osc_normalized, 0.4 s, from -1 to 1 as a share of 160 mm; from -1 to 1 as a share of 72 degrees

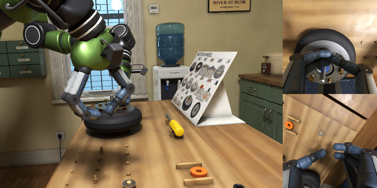R 445 -383 169, 0 0 -100, -85 -52 0, 16, tips 0 -17 130, 12 16 131, -12 16 131. L 484 -28 105, 0 2 -100, -13 -99 -2, 0, tips 0 7 127, 12 -6 129, -12 -5 129. Base. Camera 487 -800 284, 7 98 -18, 100 -8 -4

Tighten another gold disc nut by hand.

[0.000, 0.000, 0.000, 0.000, 0.000, 0.000, 0.74, 0.000, 0.000, 0.000, 0.000, 0.000, 0.000, 0.000, 0.000, 0.000, -0.011, 0.011, 0.002, -0.002, 0.009, -0.614, 1.00, 0.000, 0.000, 0.000, 0.000, 0.000, 0.000, 0.000, 0.000, 0.000, 0.000, 0.000, 0.000]
